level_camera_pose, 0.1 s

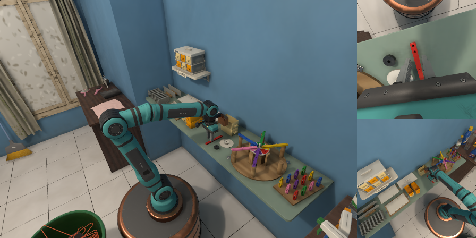R 117 832 1010, 0 100 0, -50 0 86, 26. Base. Camera 1718, -6 55 84, 99 11 0
R529708502500600500450500586026 B500500500

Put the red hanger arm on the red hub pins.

hold
